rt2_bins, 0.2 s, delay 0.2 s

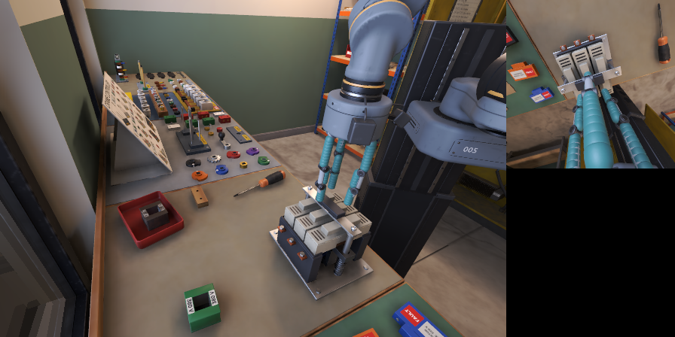R 283 -288 1035, -1 1 -100, -42 -91 0, 48. Base. Camera 721 -360 1345, -82 -19 -54, -25 97 4

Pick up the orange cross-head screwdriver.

0 128 128 128 128 128 128 159 141 142 115
